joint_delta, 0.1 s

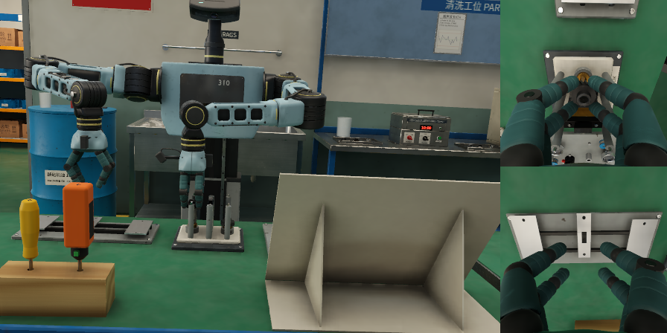R joints 109 76 -114 124 90 -82 -42, 389 -293 126, 0 0 -100, 0 100 0, 39, tips 18 -28 131, 19 27 131, -19 27 131, -19 -27 131. L joints 82 12 -91 91 -97 88 -100, 427 -29 92, -1 1 -100, -100 0 1, 10, tips 19 13 130, 19 -13 130, -19 -15 130, -19 15 130. Torso joints 740. Base. Camera 1563 62 415, -98 4 -19, 4 100 5

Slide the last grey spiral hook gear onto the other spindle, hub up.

R500501500500500500499501t500500500i500501500m500501500r500500500 L495505497504494492501490t499493497i500512495m500513495r500487495 B500500500
